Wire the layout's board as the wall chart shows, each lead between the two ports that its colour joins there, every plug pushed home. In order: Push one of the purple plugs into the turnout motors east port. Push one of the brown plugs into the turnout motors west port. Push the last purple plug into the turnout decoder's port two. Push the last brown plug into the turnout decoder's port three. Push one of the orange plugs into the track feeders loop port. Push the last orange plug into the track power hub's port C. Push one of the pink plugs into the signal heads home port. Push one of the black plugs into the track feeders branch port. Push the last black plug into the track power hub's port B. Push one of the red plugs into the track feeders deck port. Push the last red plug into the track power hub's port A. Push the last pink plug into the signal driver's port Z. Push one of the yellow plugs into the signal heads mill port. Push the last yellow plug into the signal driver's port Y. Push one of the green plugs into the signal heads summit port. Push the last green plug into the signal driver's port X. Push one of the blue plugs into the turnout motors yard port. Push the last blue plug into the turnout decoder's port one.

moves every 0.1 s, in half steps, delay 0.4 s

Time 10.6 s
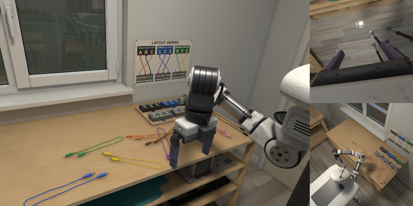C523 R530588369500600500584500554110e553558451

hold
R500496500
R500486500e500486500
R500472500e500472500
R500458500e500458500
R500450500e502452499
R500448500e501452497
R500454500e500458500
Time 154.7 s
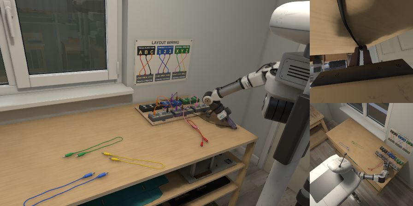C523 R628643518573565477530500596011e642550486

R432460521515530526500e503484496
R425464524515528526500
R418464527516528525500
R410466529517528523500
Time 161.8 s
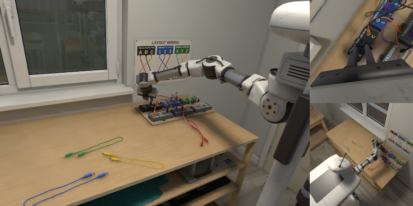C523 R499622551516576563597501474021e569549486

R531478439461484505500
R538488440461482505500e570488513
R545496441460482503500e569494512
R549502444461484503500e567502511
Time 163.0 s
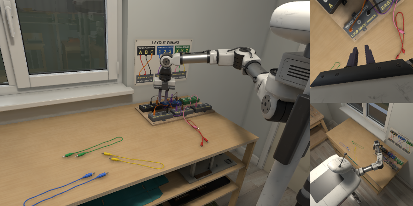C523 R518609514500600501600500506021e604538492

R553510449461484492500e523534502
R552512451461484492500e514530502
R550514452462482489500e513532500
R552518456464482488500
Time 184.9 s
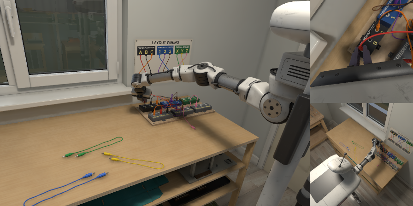C523 R491627555517577562597500474011e559556481

R503520501504500498500
R500522500
R500514500
R500510500
R502508499
R500506500
hold
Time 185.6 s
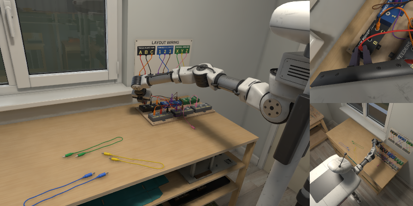C523 R492630555517576563597500474011e559558481

hold
R500508500
R501514502
R501518502
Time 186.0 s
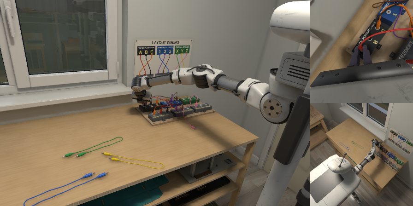C523 R492632555517575563597500474011e559559480

R502522504
R502524504
R502528504
hold
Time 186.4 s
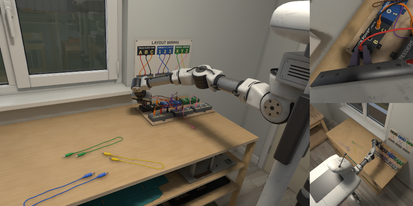C523 R492633555517575563597500474011e559560480

hold
R501510502
R500502500e500490500
R502500499
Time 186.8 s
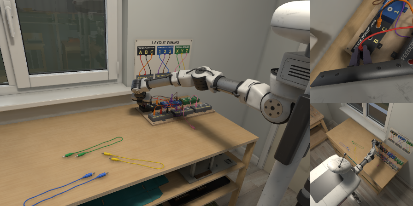C523 R492634555517575564597500474011e558561480

R502498499
hold
hold
R500498500500500500510
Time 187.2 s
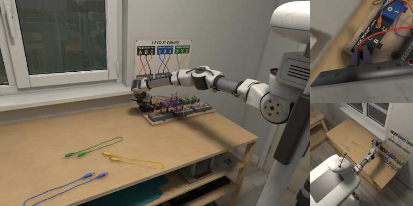C523 R492634555517575564597500474011e558561480

R500500500
hold
R501498497
R498490492
R495478485
R490454465
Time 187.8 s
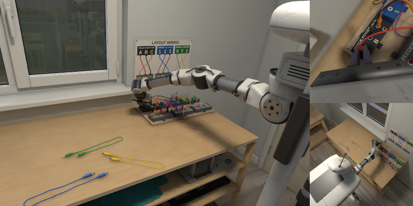C523 R492634555517575564597500474011e558560480

R486434447
R485420434497500499500e515436504
R489422430494498501500e517430503
R498434435484490503500
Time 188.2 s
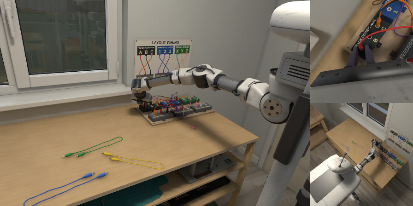C523 R491632553517575564597500474021e559558480

R511448444474484506500
R524464451465482505500
R531474457462480504500
R537484461462480504500
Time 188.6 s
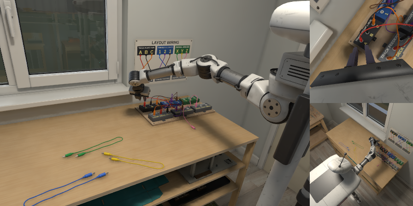C523 R489618541516576562597500475021e562546482

R544490466464478504500e571488520
R550500470463478502500
R552504474462480500500
R553508475462480498500
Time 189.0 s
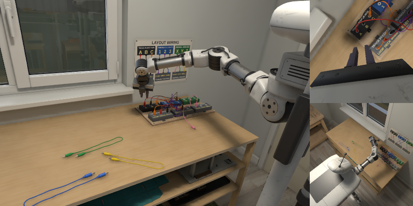C523 R492610531507588546599499487021e575538486

R553510477462480498505
R554510479463480497500
R552510480463480495500
R552510480463478493500e522522505
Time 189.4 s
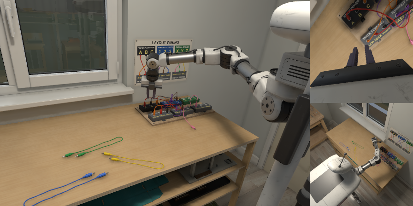C523 R502609524500597524600499502021e589537490

R552510480465478492500
R552510480465480492500
R552514480464480490500
R551518483465480487500
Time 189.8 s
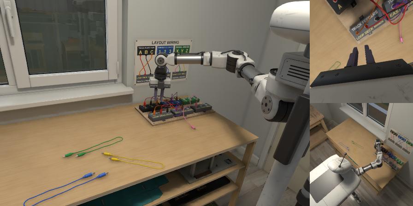C523 R513611520501600498599500516021e598543493

R551520483467480487500
R548524484466480485500
R547528487466478485500e472528498
R543534489467478482500e462516498
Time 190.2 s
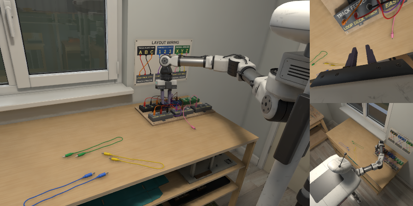C523 R524613516508596474595500531026e600548493

R541538489470480483500
R540546492475484485500
R538552496481488489500e471518496
R531552496490492493500
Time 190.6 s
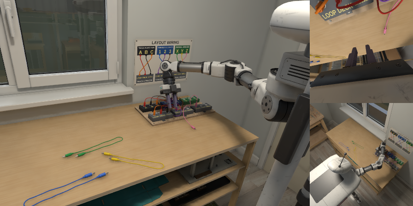C523 R534618512523586454590500545026e597555494

R522542499498496496500
R515532499
R508518503
R503508501
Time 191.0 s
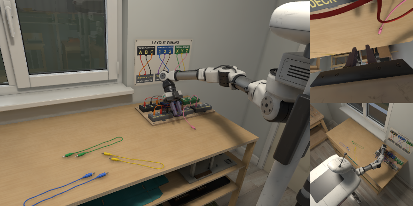C523 R542627511537573443584501555026e591560493

hold
hold
hold
R518502500500502500500
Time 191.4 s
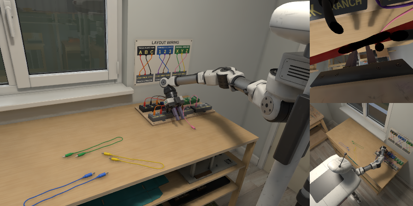C523 R546634511539572443583500556026e591562492

R540506501500504500500
R563512502500506500500
R573520501500508500500e567492506
R569530501500510500500e563498502
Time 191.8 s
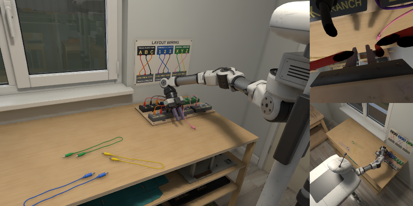C523 R546634511539572443583500556026e591562492

R556538502500510500500
R536538501
R520534500
R506524499
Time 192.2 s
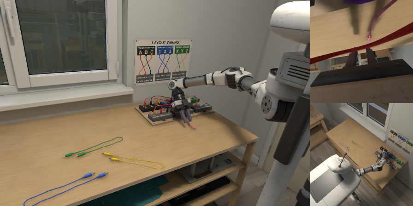C523 R559637511536572441585500552026e602562494

R502516499
hold
hold
R499504503
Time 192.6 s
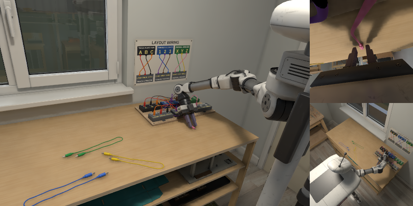C523 R565644511534572439587500549026e609565494

R497502504500500500474
hold
hold
hold
hold
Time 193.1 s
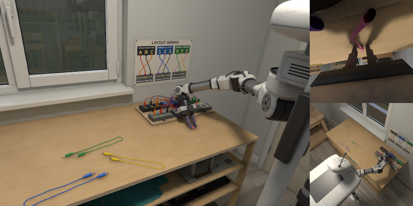C523 R565645511534572439587500549026e608566493

hold
R498500501
R498492501
R500480504501502502500
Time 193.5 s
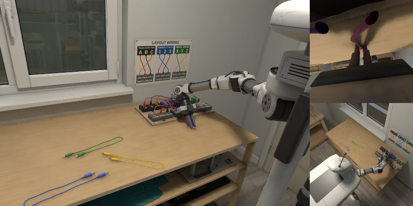C523 R565645511534572439587500549011e608566493

R504460514509508505500
R504446522518514509500e547448502
R505442535526518512500
R507446543528522513500
R508450554530524512500
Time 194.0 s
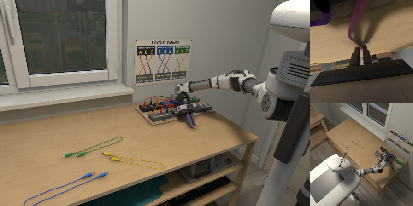C523 R565643512533573440588500548011e608565493

R509456562532522512500
R511458570534522511500
R511458575534522511500e532454489
R513462580535524508500
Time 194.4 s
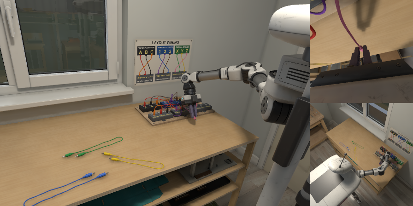C523 R566631519519585451593500536011e619554493

R514466586534524506500
R516472590535522504500
R516472594535522504500
R516474594536522501500e496480497
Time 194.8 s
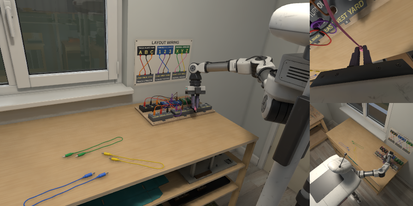C523 R568622534506595470598500521011e627546491

R514478595536522501500e491484500
R514482595535522499500e484490503
R516488596534524497500e483496501
R516494594536524496500e476498505
